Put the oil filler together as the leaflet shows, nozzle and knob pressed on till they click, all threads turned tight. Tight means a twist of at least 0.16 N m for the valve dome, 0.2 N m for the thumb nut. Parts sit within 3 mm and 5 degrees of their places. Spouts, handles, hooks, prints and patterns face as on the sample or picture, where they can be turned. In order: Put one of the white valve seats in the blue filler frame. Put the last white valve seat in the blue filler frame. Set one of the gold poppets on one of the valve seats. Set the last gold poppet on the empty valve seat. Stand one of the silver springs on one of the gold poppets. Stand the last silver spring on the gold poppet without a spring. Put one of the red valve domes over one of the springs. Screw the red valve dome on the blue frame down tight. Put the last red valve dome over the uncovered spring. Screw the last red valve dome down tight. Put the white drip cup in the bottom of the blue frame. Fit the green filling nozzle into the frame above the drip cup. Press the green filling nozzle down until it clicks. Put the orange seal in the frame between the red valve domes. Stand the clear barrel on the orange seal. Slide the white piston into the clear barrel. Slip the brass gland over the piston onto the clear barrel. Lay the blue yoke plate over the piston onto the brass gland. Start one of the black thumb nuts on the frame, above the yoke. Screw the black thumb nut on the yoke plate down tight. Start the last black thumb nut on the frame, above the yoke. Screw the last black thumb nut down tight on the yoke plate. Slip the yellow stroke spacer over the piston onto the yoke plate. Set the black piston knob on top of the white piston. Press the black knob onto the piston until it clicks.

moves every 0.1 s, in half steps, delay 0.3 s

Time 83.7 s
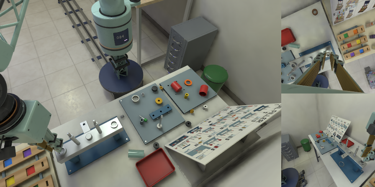C556 R426642291500600500400500500019e438526404

hold
hold
R500502500
R500506500
R500510498
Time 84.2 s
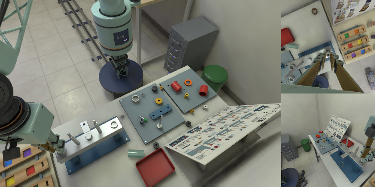C556 R426644291500600500400500500019e438526403

R502510498
R502510500
R500510500
R498512500
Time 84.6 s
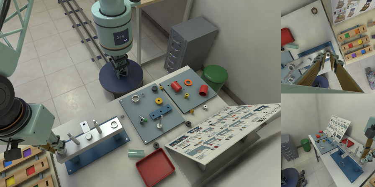C556 R426646290500600500400500500019e438527403

R500512500
R500510500
R500510500
R500508502
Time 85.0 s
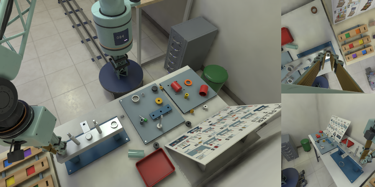C556 R426649290500600500400500500019e438528402

hold
hold
R500502500500500500511
hold
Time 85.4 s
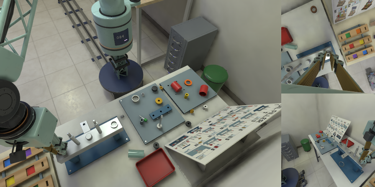C556 R426650291500600500400500500019e438528402

hold
hold
hold
hold
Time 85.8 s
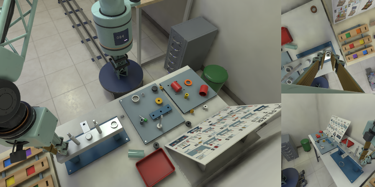C556 R426650291500600500400500500030e438528402

R500494500500500500508
R500488500
R500474500
R500462500
R502442500
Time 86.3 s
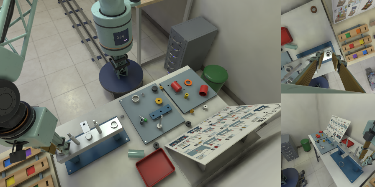C556 R426649291500600500400500500038e438528402

R504428501502498500500
R506412503
R511402506500498498500
R521398509500496498500
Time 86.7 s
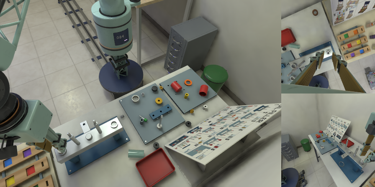C556 R427637291500600500400500499038e438524405

R533402513502496500500
R546414518502496500500
R559424524502496500500
R573438530502496500500
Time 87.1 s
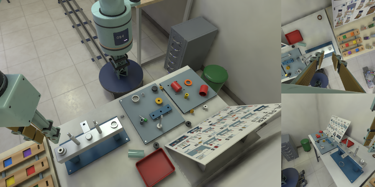C556 R431615292500600499400500497038e441516410

R584454534502496500500
R592472537502494500500
R598484538502494498500
R599500540502494498500
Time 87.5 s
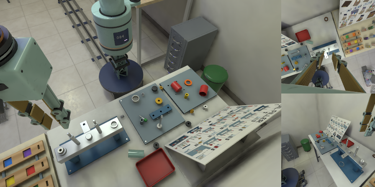C556 R444602298500600499400500494038e447509415

R597508540502494498500
R597516540502494498500
R595520540502494498500
R595526540502494498500
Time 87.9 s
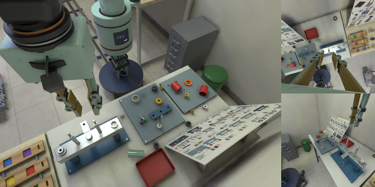C556 R468600308499600499401499489038e460499425

R596530538500494498500
R594534537500494498500
R590536539500494498500
R590542537503494496500
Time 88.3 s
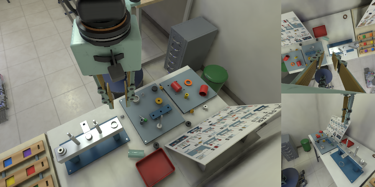C556 R490606316499600500401499484038e471495430

R590542537503494496500
R590544537500494498500
R590546537500494498500
R588548536500494498500
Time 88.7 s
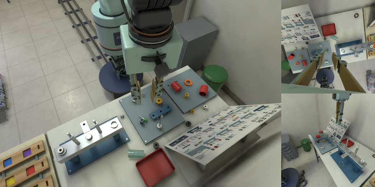C556 R510614324499600500402499480038e481495433

R584552534500494498500
R586552534500494498500
R584552534501496496500
R584554534501496496500
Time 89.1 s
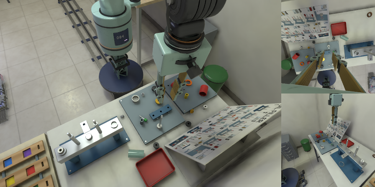C556 R529625332499600500403499475038e491496435

R582556536500494498500
R582558534500494498500
R580556531500496498500
R580560533500496498500
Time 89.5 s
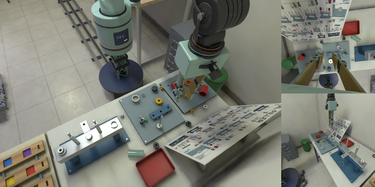C556 R548638340499600500404499472038e502501435

R582564534501496496500
R578564531499496496500
R574566531498496498500
R569566530
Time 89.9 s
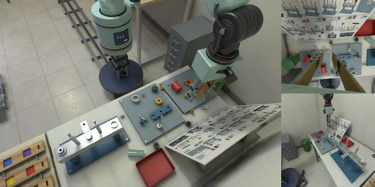C556 R564649346499600500405499469038e511505435

R561562525500498498500
R548556519
R539552513501498496500
R523544509
